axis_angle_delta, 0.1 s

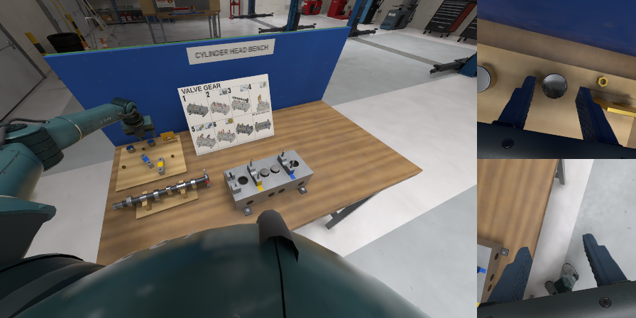R 376 -418 389, 28 -15 -95, -51 -86 -1, 58. L 599 537 70, 32 18 -93, 52 -85 1, 46. Base. Head 10 49. Camera 107 14 566, 65 12 -75, 18 -98 0

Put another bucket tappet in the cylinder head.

right position: 0.0 0.0 0.0
left position: 0.0 0.0 -0.2; rotation: 0.74 0.12 0.66 0.2
